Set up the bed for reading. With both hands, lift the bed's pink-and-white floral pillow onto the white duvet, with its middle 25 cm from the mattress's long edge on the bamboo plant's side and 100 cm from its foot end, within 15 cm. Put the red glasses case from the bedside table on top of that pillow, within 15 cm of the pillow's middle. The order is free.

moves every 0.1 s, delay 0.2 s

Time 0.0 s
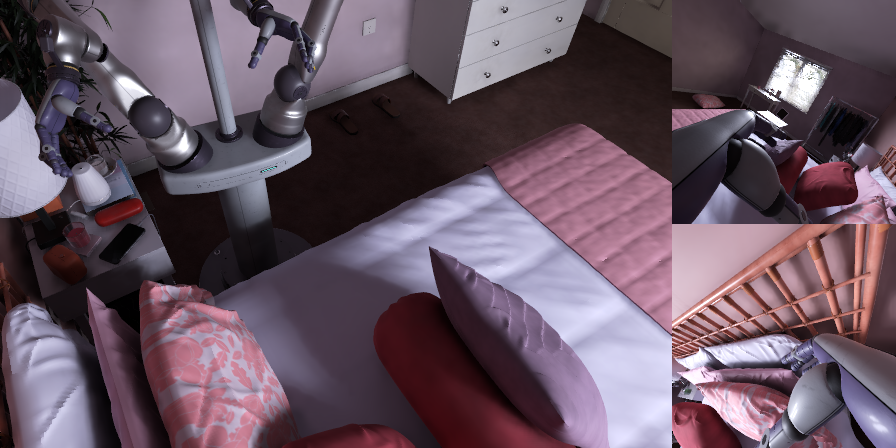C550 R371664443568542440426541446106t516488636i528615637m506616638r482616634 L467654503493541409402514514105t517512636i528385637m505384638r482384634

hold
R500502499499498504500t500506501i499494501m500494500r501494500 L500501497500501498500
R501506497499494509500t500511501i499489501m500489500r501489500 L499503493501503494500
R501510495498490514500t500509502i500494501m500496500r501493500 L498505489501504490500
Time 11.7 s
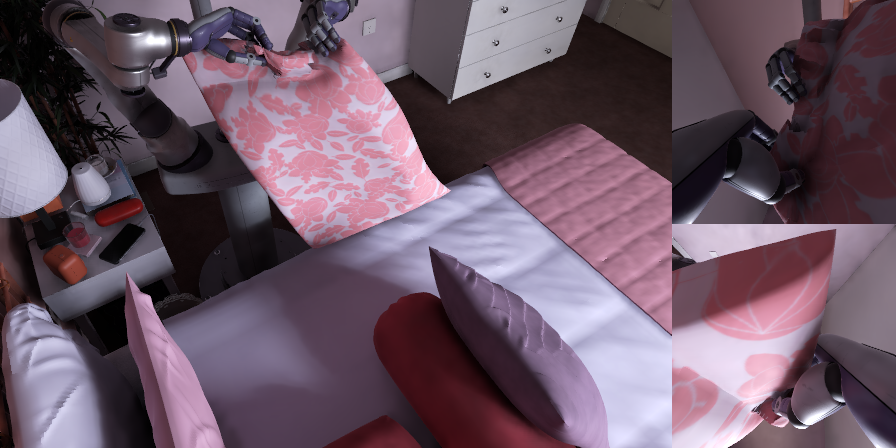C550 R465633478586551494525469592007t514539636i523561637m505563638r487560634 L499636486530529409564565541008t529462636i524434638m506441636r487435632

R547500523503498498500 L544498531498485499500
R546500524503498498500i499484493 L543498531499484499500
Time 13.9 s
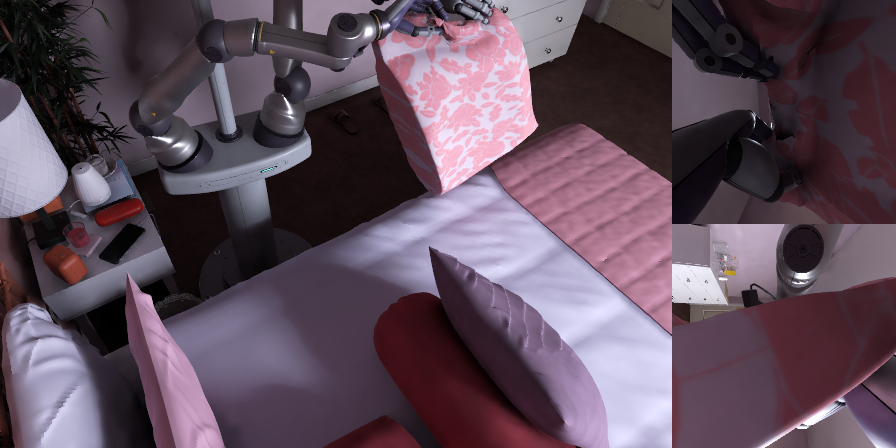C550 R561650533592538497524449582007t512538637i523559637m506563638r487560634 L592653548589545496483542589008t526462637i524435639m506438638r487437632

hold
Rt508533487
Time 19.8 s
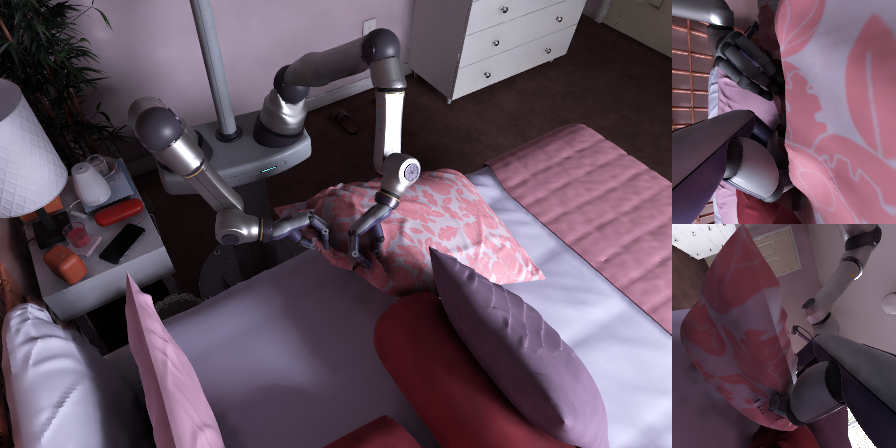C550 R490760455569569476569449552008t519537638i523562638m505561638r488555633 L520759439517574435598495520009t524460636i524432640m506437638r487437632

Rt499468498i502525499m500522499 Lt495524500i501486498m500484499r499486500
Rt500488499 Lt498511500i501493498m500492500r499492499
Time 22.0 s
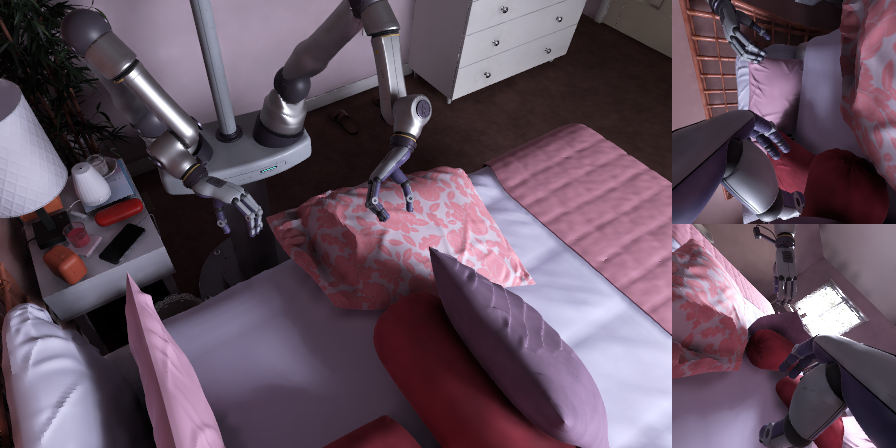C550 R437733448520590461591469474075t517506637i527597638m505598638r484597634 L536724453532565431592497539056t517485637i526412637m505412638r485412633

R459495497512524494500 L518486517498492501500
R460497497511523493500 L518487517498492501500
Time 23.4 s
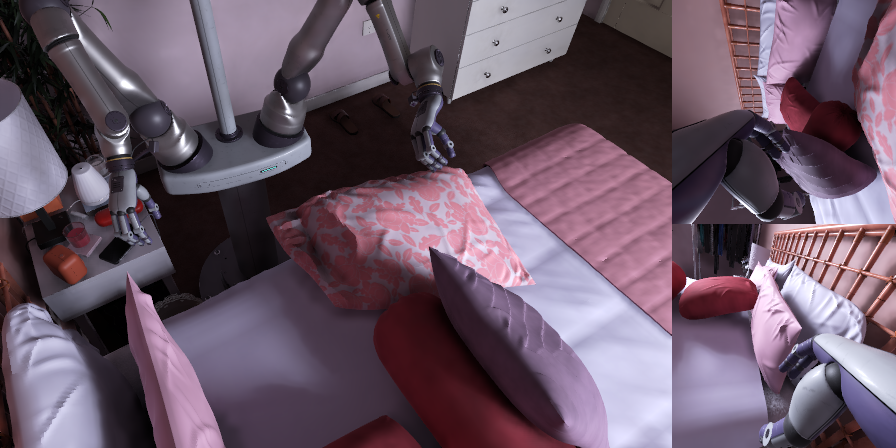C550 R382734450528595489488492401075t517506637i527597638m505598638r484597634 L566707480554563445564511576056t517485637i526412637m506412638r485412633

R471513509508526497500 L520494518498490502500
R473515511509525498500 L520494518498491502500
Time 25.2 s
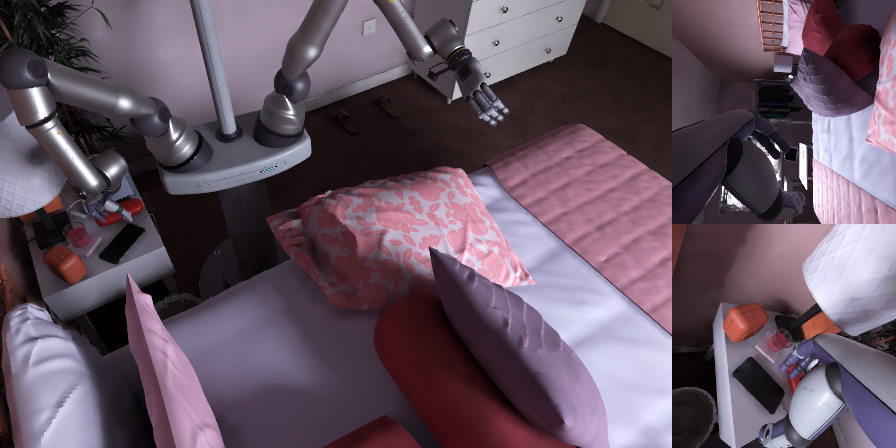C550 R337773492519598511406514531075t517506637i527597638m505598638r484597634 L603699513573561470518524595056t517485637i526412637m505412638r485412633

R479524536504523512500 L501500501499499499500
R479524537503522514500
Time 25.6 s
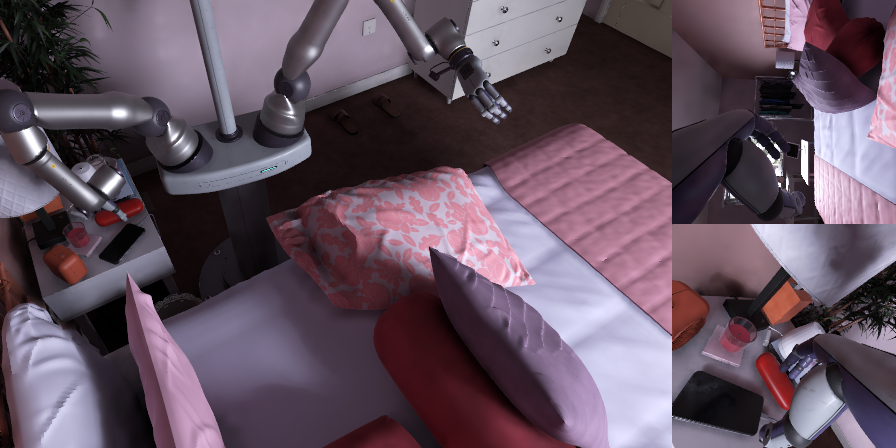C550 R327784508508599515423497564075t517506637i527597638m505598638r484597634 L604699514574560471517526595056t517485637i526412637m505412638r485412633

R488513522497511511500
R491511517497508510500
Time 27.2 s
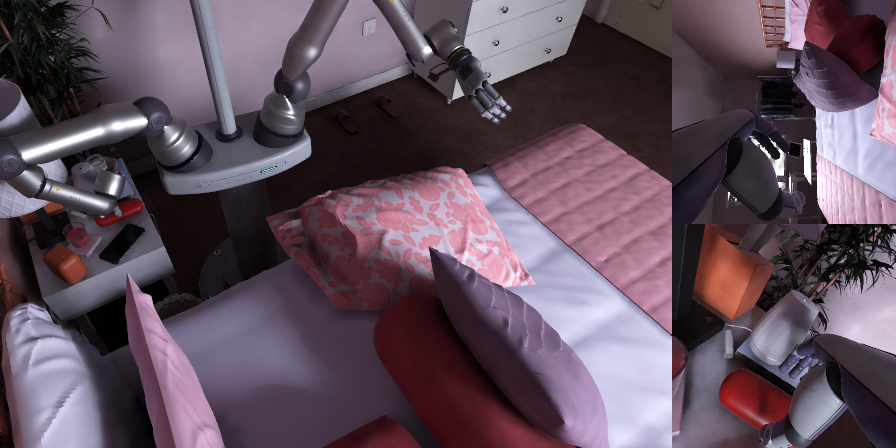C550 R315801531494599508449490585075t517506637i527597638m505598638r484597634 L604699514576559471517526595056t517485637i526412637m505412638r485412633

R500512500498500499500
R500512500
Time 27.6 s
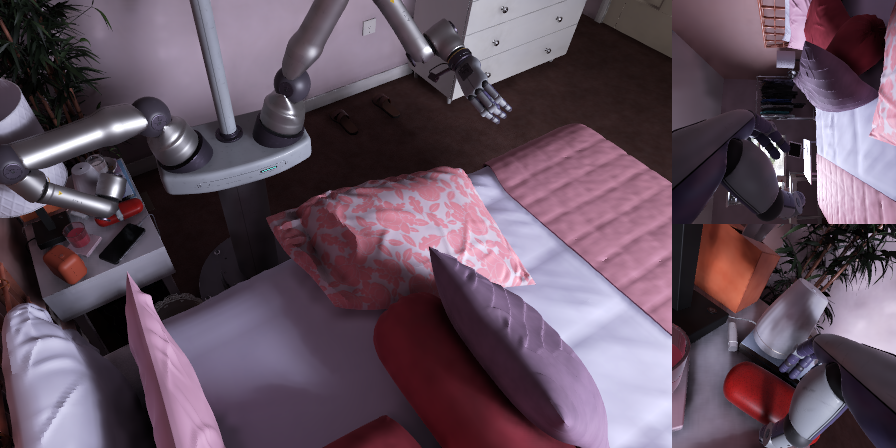C550 R315806530495600505449493586075t517506637i527597638m506598638r484597634 L604699514576559471517526595056t517485637i526412637m505412638r485412633

R500505500
R500503500
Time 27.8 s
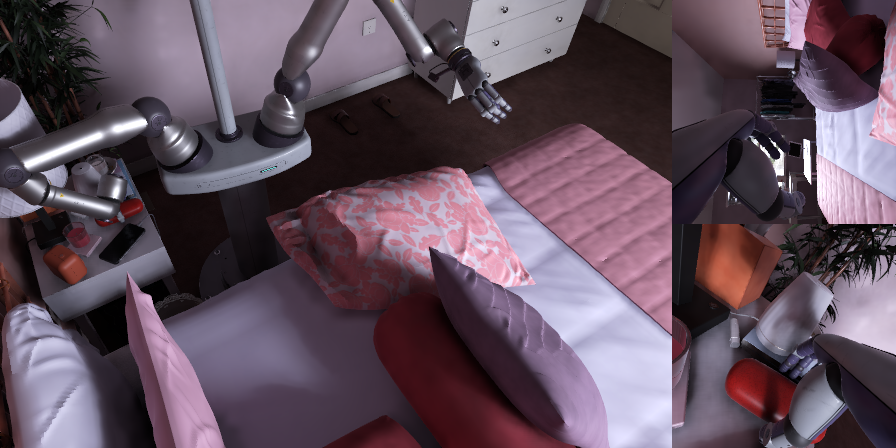C550 R315808530495600504449494586075t517506637i527597638m506598638r484597634 L604699514576559471517526595056t517485637i526412637m505412638r485412633

hold
hold
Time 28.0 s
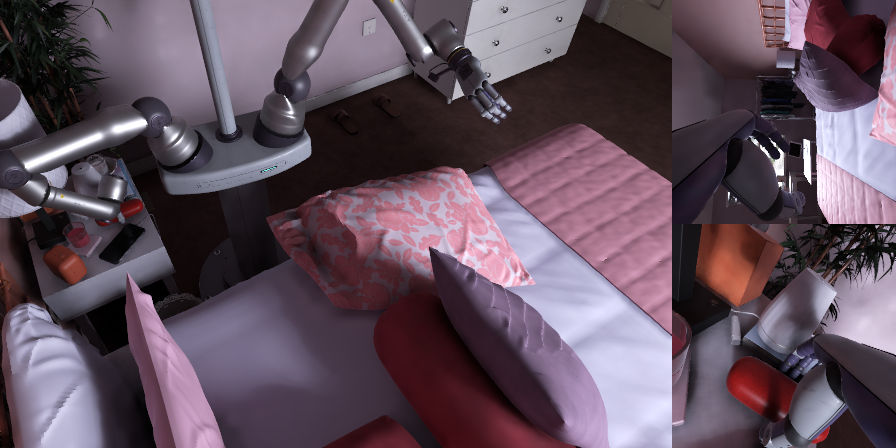C550 R315809530496600504449494586075t517506637i527597638m505597638r484597634 L604699514576559471517526595056t517485637i526412637m505412638r485412633

Rt500503500i500498500m500497500r500497500
Rt500505500i500496500m500495500r500495500
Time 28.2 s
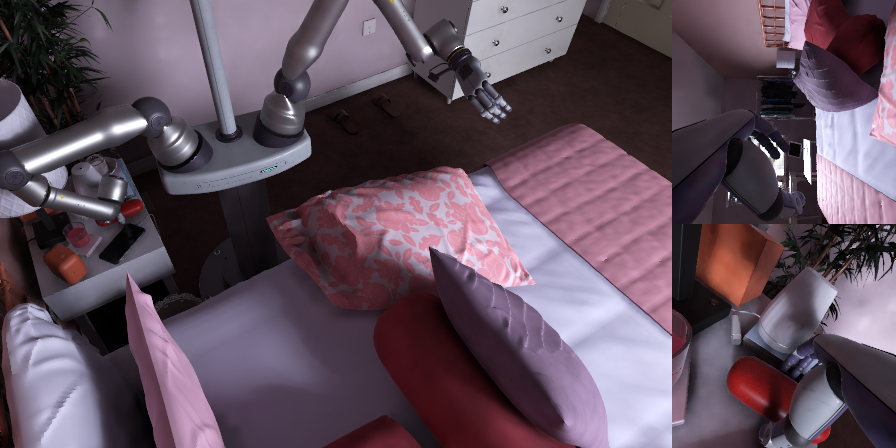C550 R315810530496600504449494586075t517506637i527597638m506597638r484597634 L604699514576559471517526595056t517485637i526412637m506412638r485412633

Rt500505500
Rt499500500i500496500m500501500r500495500
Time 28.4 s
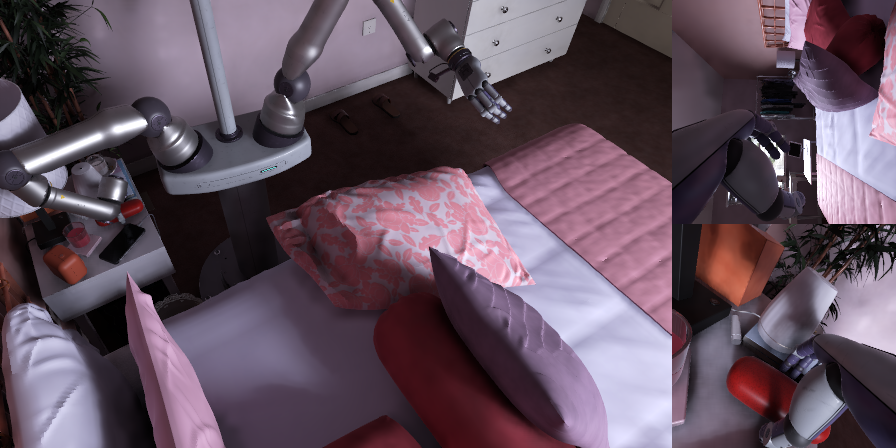C550 R315810530496600504449494586072t517507637i527596638m506596638r484596634 L604699514576559471517526595056t517485637i526412637m505412638r485412633

Rt500504500i500499500m500499500
Rt500512500i500495500m500497500
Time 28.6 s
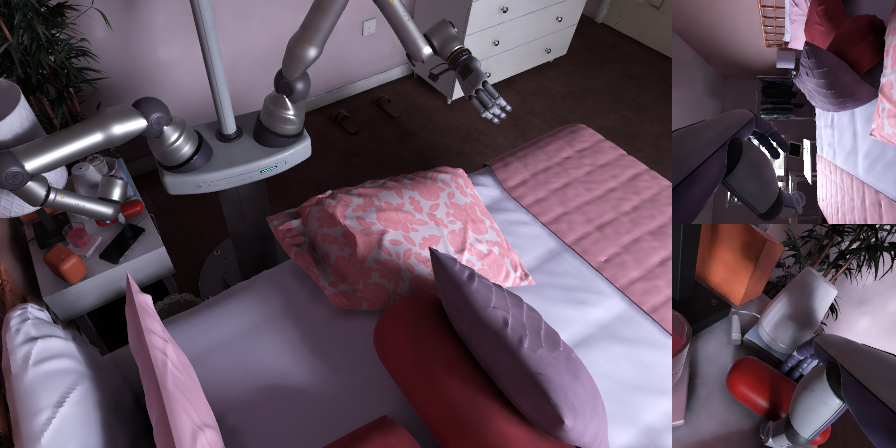C550 R315810530496600504449494586070t517508637i526594638m505594638r484593634 L604699514576559471517526595056t517485637i526412637m506412638r485412633

Rt501519499i499492500m500494499
Rt501519498i499490499m500494499
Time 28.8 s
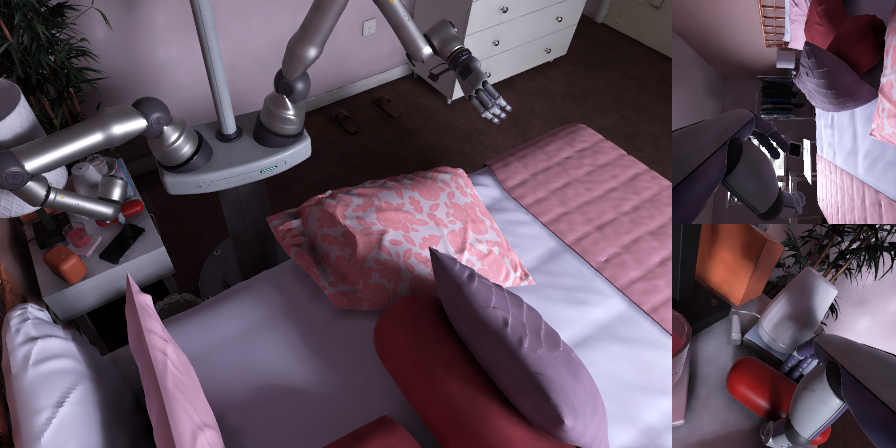C550 R315810530496600504449494586070t517508637i526594638m505595638r485590634 L604699514576559471517526595056t517485637i526412637m505412638r485412633

Rt501519498i499489499m500492499r500497500
Rt501518498i499488499m500491499
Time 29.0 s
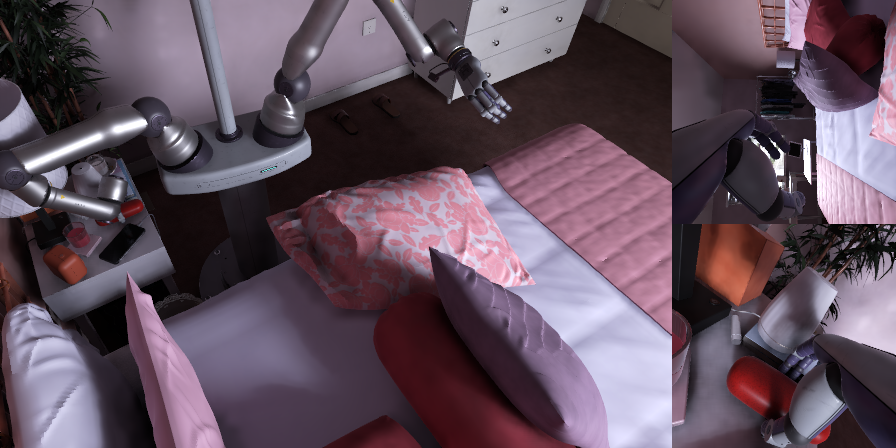C550 R315810530496600504449494586066t517511637i526594638m506594638r485590634 L604699514576559471517526595056t517485637i526412637m506412638r485412633

hold
Rt500516498i499488499m500492499r500497499
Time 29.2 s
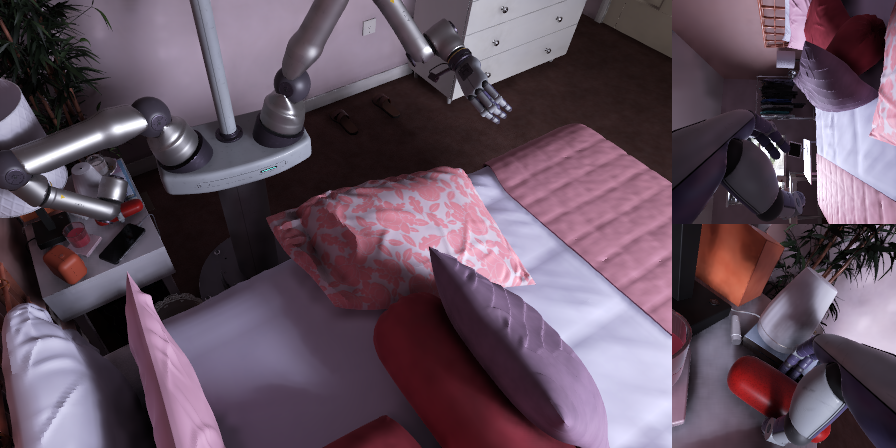C550 R315809530496600504449494586061t517514637i526591638m506593638r485589634 L604699514576559471517526595056t517485637i526412637m505412638r485412633

Rr500496499
R500499500
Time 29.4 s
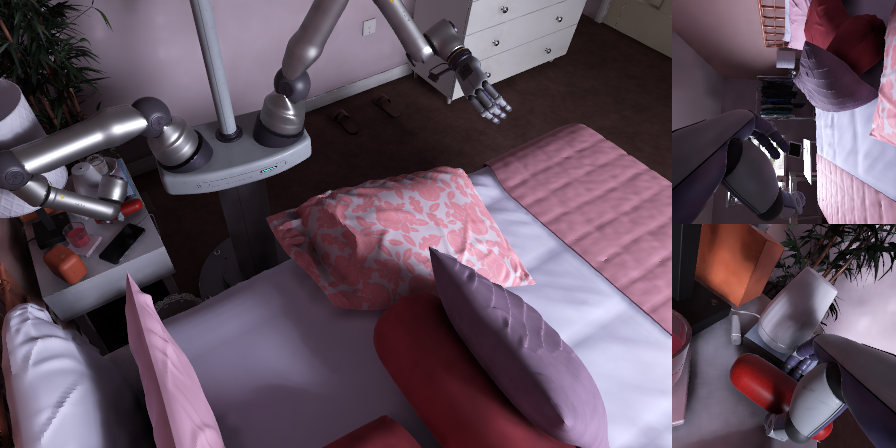C550 R315810530496600504449494586054t517518636i526589638m505589637r485589634 L604699514576559471517526595056t517485637i526412637m506412638r485412633

R501488498501500501500t501517497r500497500
R503476495504500502500
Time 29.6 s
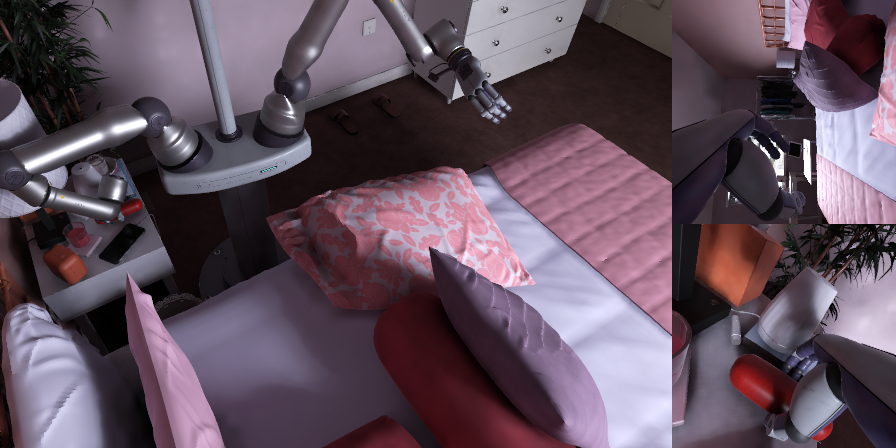C550 R315809530495600504449494586054t517518636i526588638m506589637r485588633 L604699514576559471517526595056t517485637i526412637m506412638r485412633

R507467488507499503500
R511464481508497504500
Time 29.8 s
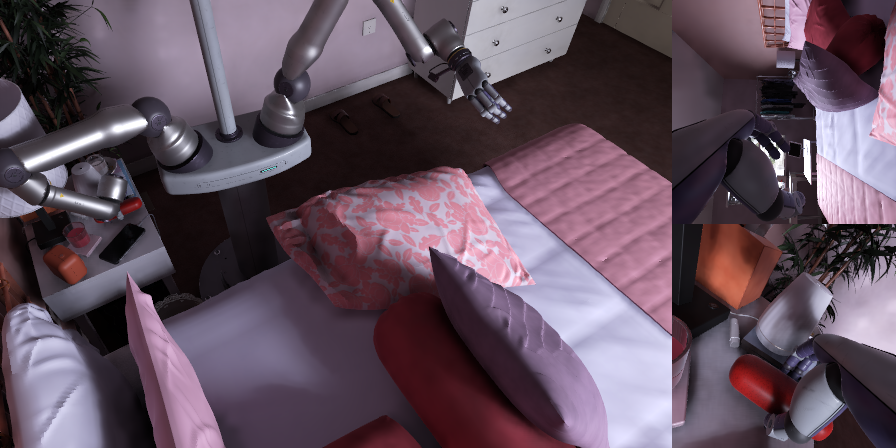C550 R315806530494600506449492586053t517518636i526588638m505588637r485588634 L604699514576559471517526595056t517485637i526412637m505412638r485412633

R518463469508492504500
R524464459508487504500
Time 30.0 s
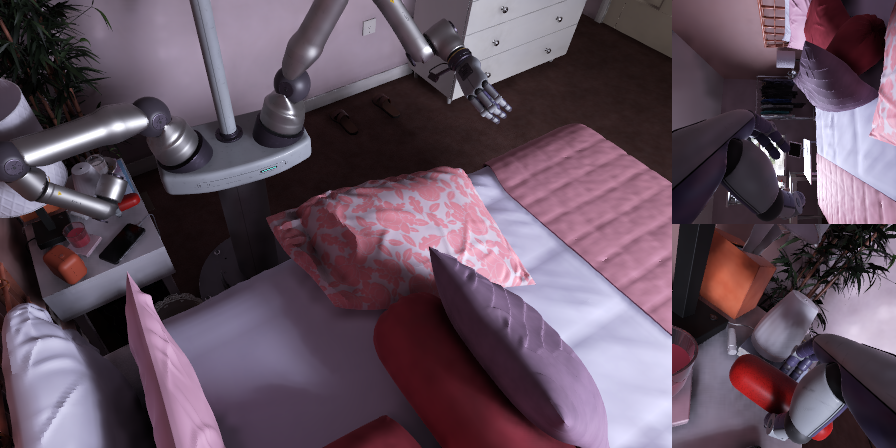C550 R317798527492599511448486584053t517519636i526588638m505588638r485588634 L604699514576559471517526595056t517485637i526412637m505412638r485412633

R529464453507483504500
R530466453505481504500
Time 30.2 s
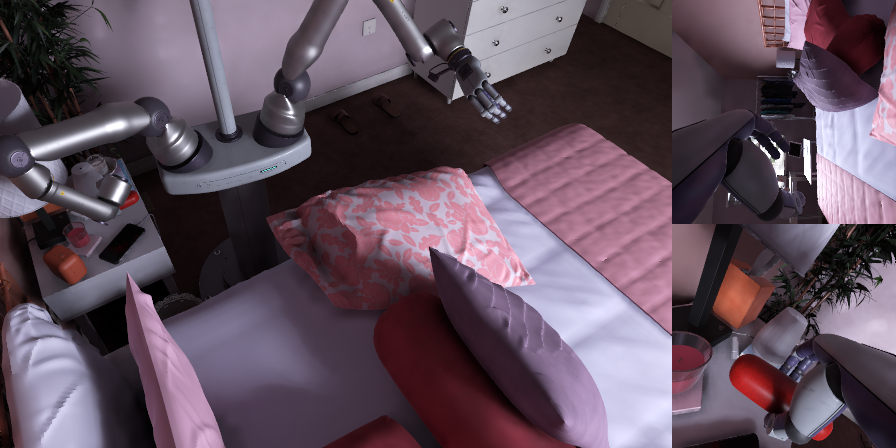C550 R321790520487598516443479580053t517519636i526588638m506588638r485588634 L604699514576559471517525595056t517485637i526412637m506412638r485412633

R529468454503479504500
R530468454501477504500
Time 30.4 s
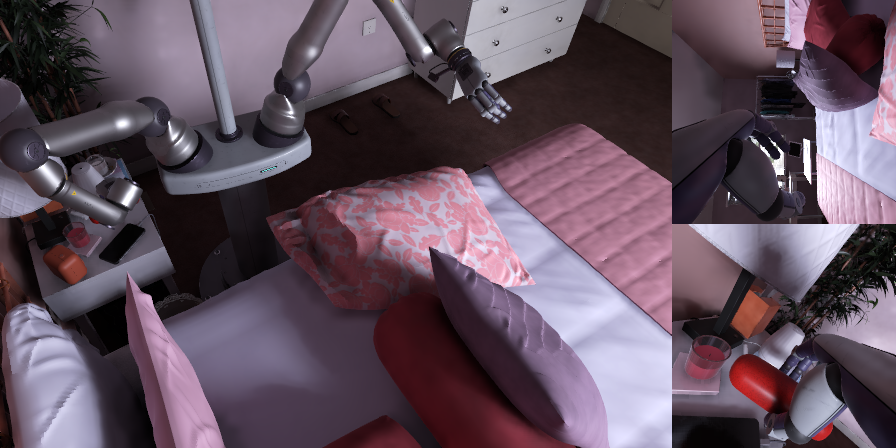C550 R327782510482596519434473570053t517519636i526588638m505588638r485588634 L604699514576559471517525595056t517485637i526412637m505412638r485412633

R531467454501475504500
R533467455501474504500
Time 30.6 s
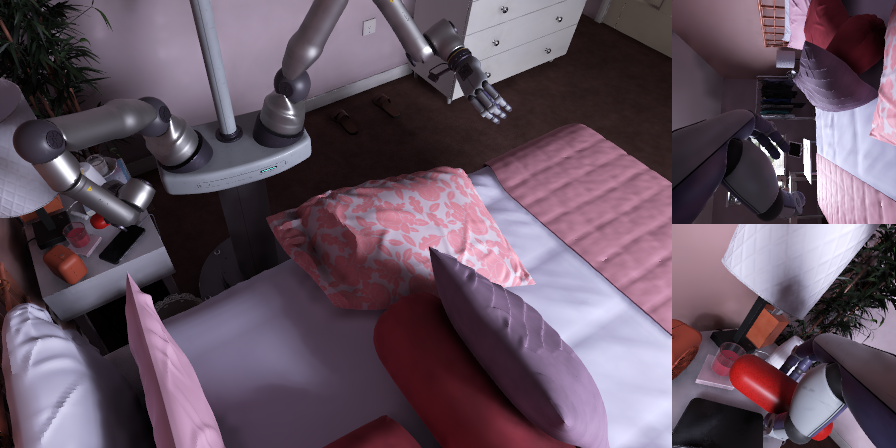C550 R333775500476595518424470558053t517519636i526588638m506588638r485588634 L604699514576559471517525595056t517485637i526412637m506412638r485412633

R535468458501474504500
R537468461500473504500
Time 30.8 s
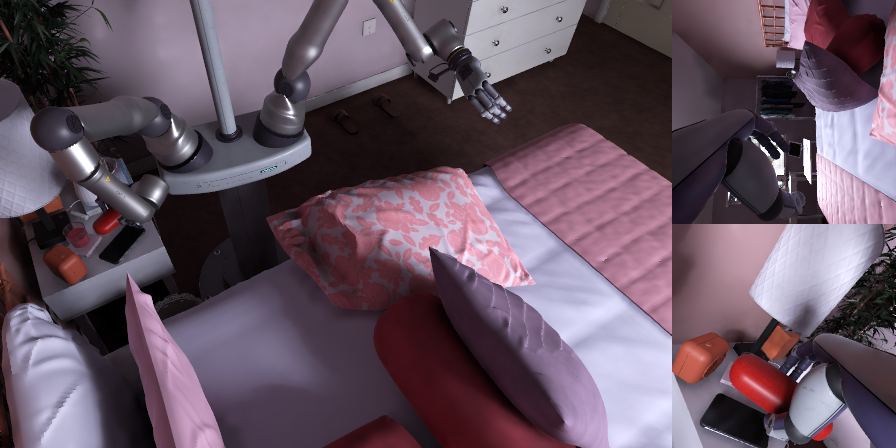C550 R340768490470594514416467543053t517519636i526588638m506588638r485588634 L604699514576559471517525595056t517485637i526412637m506412638r485412633

R539468464499472504500
R540469467499473504500
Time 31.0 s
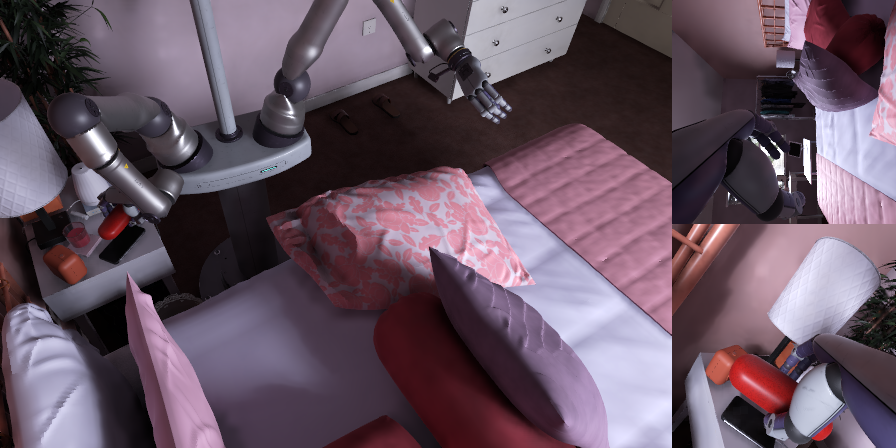C550 R347761481465593508410464525053t517519636i526588638m506588638r485588634 L604699514576559471517525595056t517485637i526412637m506412638r485412633

R543469468498473504500
R544469470498473504500
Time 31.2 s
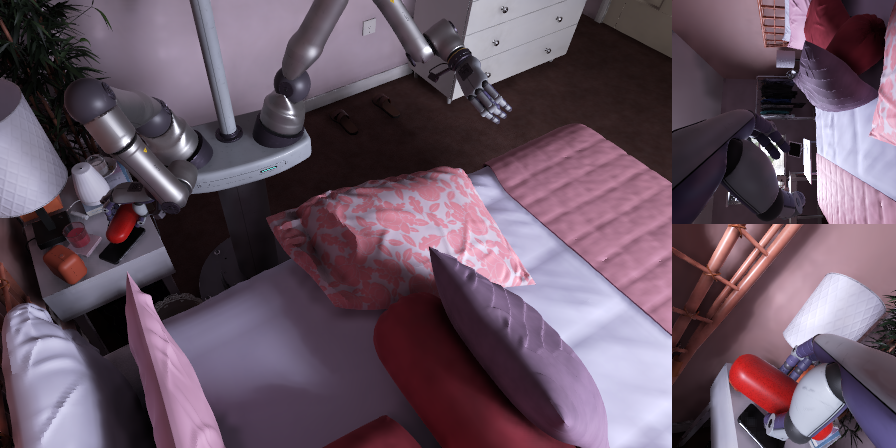C550 R356754473461592500408462506053t517519636i526588638m506588638r485588634 L604699514576559471517525595056t517485637i526412637m506412638r485412633

R547470473497473504500
R550471476497473503500
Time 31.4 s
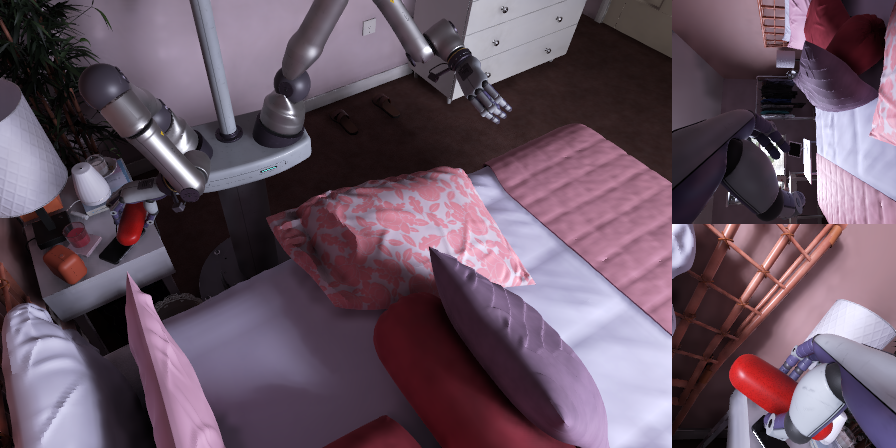C550 R365747467460591491410459488053t517519636i526588638m505588638r485588634 L604699514576559471517525595056t517485637i526412637m505412638r485412633

R553474482498473503500
R555477488499473503500
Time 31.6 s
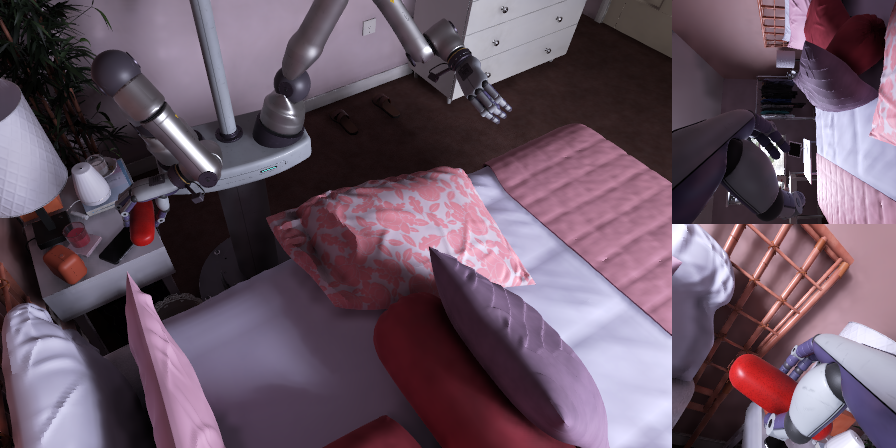C550 R375741461460590482415456471053t517519636i526588638m506588638r485588634 L604699514576559471517525595056t517485637i526412637m505412638r485412633

R558481494500473503500
R559485500501473503500
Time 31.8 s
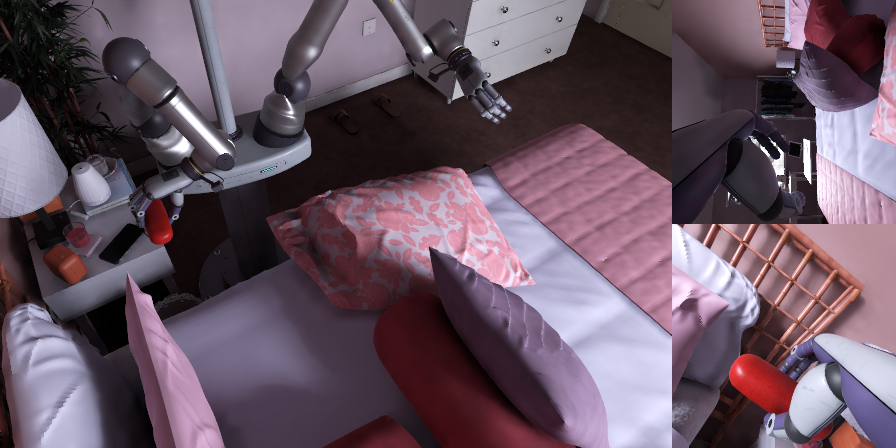C550 R387735457462589473424454455053t517519636i526588638m506588638r485588634 L604699514576559471517525595056t517485637i526412637m505412638r485412633

R561488505501473502500
R561490508501474501500
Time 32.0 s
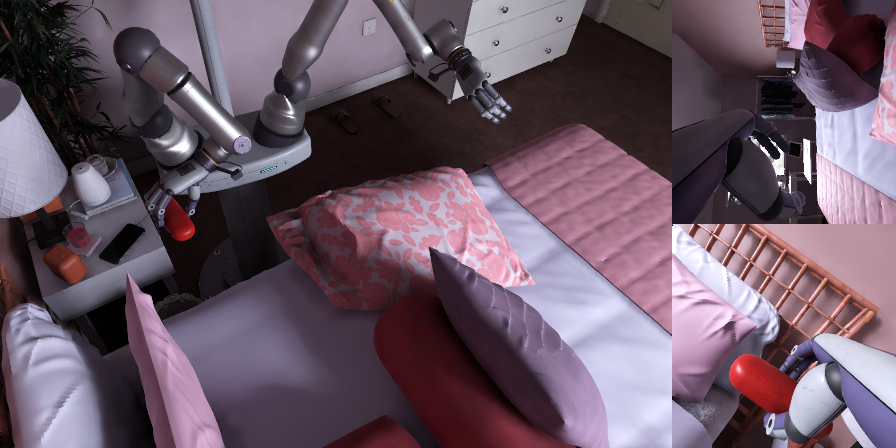C550 R400731456466588467435452441053t517519636i526588638m505588638r485588634 L604699514576559471517525595056t517485637i526412637m505412638r485412633

R562491510501475501500
R560492510502477500500
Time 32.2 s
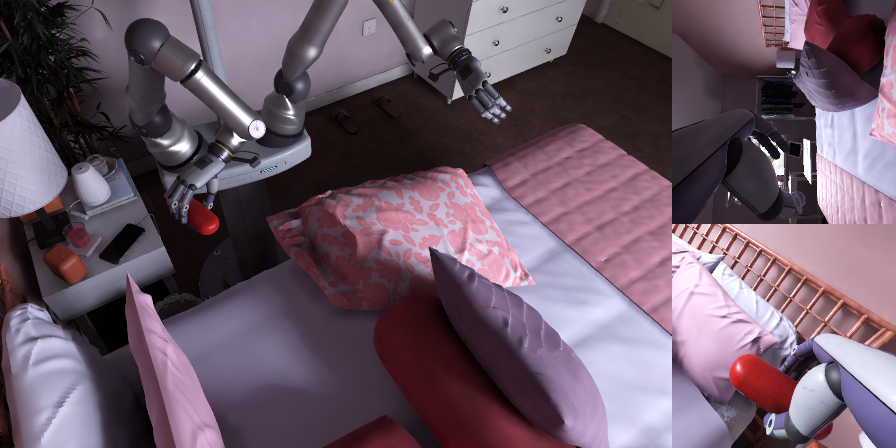C550 R413729457472588461449452429053t517519636i526588638m506588638r485588634 L604699514576559471517525595056t517485637i526412637m506412638r485412633

R560493512502478500500
R560495513502479500500
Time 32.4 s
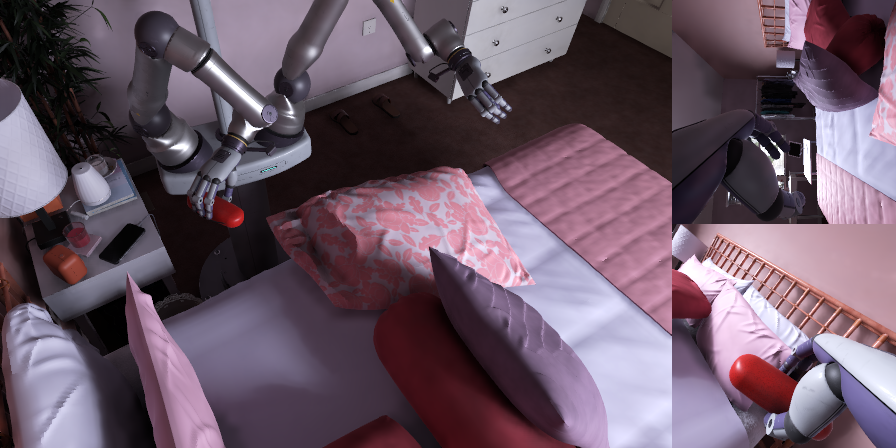C550 R427727459478588458463452420053t517519636i526588638m506588638r485588634 L604699514576559471517525595056t517485637i526412637m506412638r485412633

R560497514503479499500
R559498515504480499500
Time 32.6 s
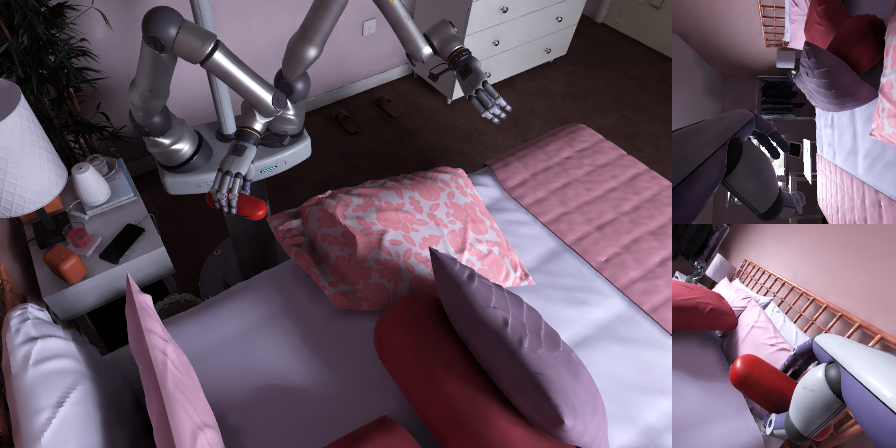C550 R440725462484588456477453415053t517519636i526588638m506588638r485588634 L604699514576559471517526595056t517485637i526412637m506412638r485412633

R561500517504480500500
R560503518503480500500
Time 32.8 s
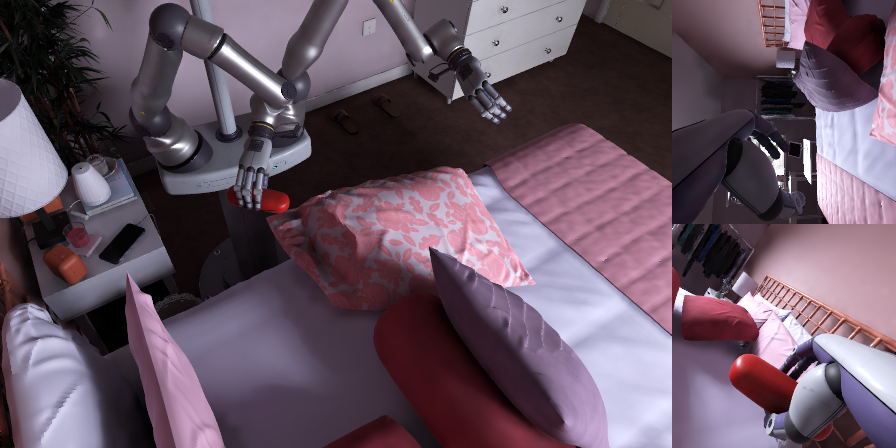C550 R453725465491590456490456411053t517519636i526588638m506588638r485588634 L604699514576559471517526595056t517485637i526412637m506412638r485412633

R559505520503480499500
R559506521504481499500
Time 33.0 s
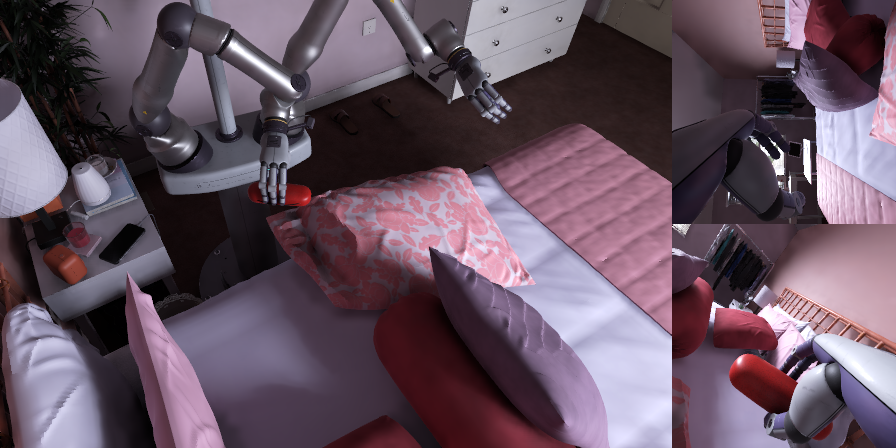C550 R467725469497591458504458409053t517519636i526588638m506588638r485588634 L604699514576559471517525595056t517485637i526412637m505412638r485412633

R558507521504481499500
R557509522504481499500
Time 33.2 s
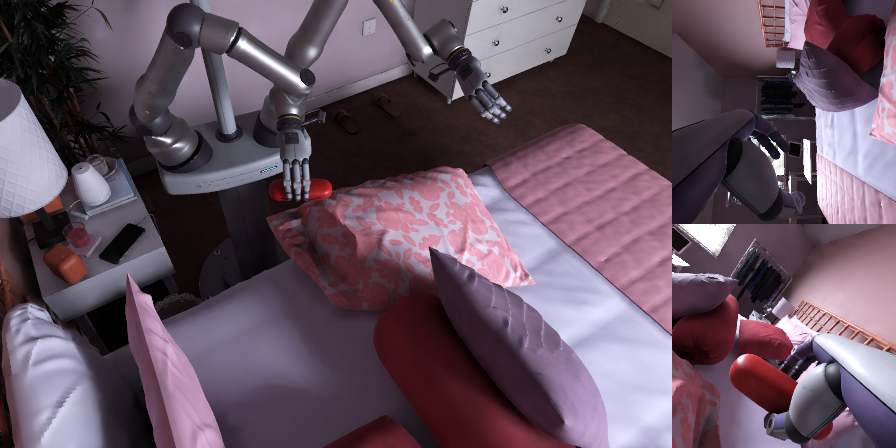C550 R479726474502592460517460410053t517519636i526588638m505588638r485588634 L604699514576559471517526595056t517485637i526412637m505412638r485412633

R557510522504482499500
R558510522503483498500
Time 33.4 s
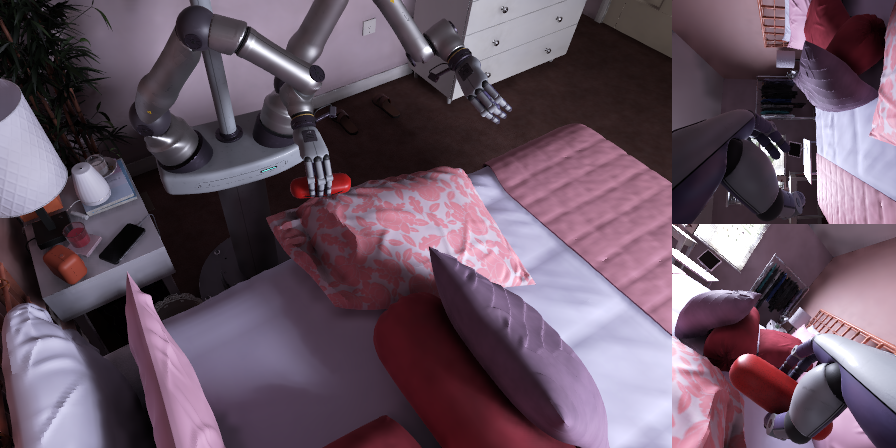C550 R492728479508593463529462412053t517519636i526588638m506588638r485588634 L604699514576559471517525595056t517485637i526412637m506412638r485412633

R557511522503483497500
R557513522503482498500
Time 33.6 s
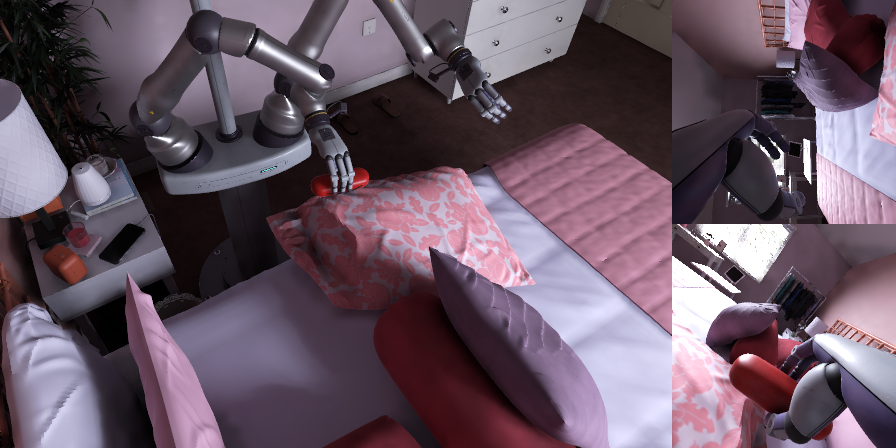C550 R505730484512594467540465415053t517519636i526588638m506588638r485588634 L604699514576559471517525595056t517485637i526412637m505412638r485412633

R556517518503482498500
R555521515504482498500
